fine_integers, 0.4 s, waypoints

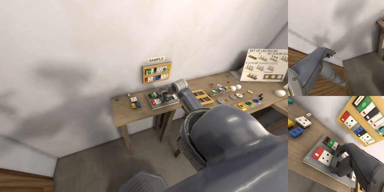R 441 -449 51, 0 0 -100, 97 -25 0, 39, tips 15 19 124, 24 73 125, 6 73 125, -10 43 56, -22 42 51. L 390 321 314, 0 0 -100, -100 0 0, 96, tips 15 12 123, 21 -106 124, 4 -106 125, -13 -107 122, -28 -104 102. Base. Head -35 45. Camera 100 -46 586, 59 -40 -70, -57 -82 0
44146,-44912,5144,24860,19175,-17,3890,1506,1906,12433,2403,7304,12542,621,7288,12523,-1005,4326,5575,-2200,4201,5098,38960,32135,31442,22194,-22194,-23,9600,1508,1204,12307,2107,-10567,12423,400,-10621,12530,-1251,-10690,12154,-2811,-10438,10221,0,0,0,-6038,7780

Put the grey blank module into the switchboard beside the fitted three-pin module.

44147,-44861,4392,24857,19193,1,3777,1502,1794,12436,2397,7355,12542,621,7340,12524,-1016,4351,5550,-2143,4157,5105,38939,32137,31450,22198,-22200,-21,9600,1508,1204,12307,2107,-10567,12423,400,-10621,12530,-1251,-10690,12154,-2811,-10438,10221,-4,1,3,-6034,7780
